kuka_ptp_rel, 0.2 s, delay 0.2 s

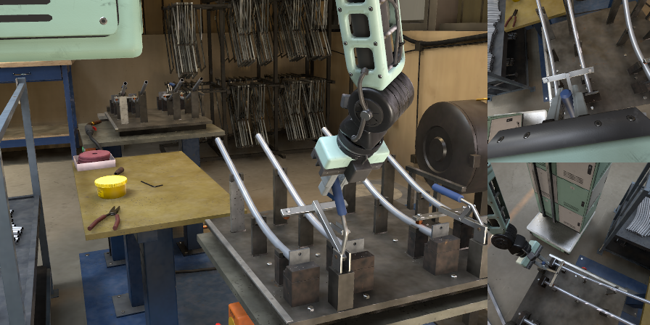R joints -33 76 1 83 90 33 35, 659 318 877, -5 63 -77, 100 8 0, 15. Torso joints 873. Camera 292 -483 1158, 24 94 -26, 97 -26 -2

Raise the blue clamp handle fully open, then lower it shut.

PTP_REL {A1 5.79, A2 1.30, A3 1.09, A4 2.39, A5 2.09, A6 6.31, A7 -8.04}
GRIP(0.4)
